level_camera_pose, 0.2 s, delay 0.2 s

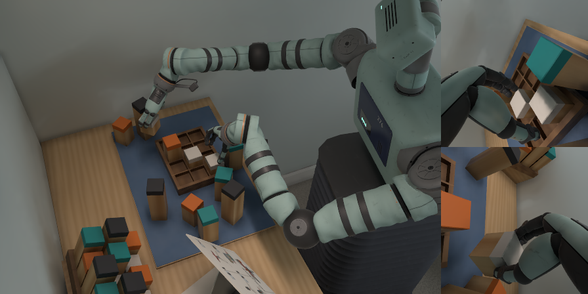R -210 974 968, -36 92 16, -41 0 -91, 39, tips 13 12 105, 19 63 105, 4 64 105. L -11 1013 877, -31 94 -12, 39 1 -92, 61, tips 13 -2 105, 18 -76 106, 3 -76 105. Base. Camera 1144, 0 75 66, 100 -1 0
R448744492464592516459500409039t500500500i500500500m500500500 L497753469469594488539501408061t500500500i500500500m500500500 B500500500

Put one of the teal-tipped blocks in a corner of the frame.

R461741493462592504491500400024t503530492i499481495m500489497 L496740452468594494537507407060t500499500
